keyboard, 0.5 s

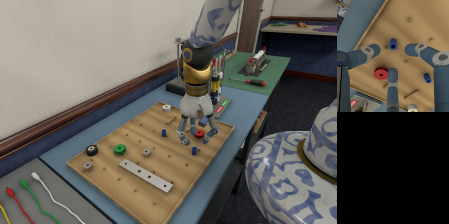R 67 367 450, 1 100 -1, -89 1 45, 43, tips 0 -30 147, 26 14 147, -26 15 147. Base. Camera 1220, -2 52 85, 100 4 0

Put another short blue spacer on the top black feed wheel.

> a1 f25 x9 thumb 0 4 0 index -5 -2 0 middle 4 -2 0
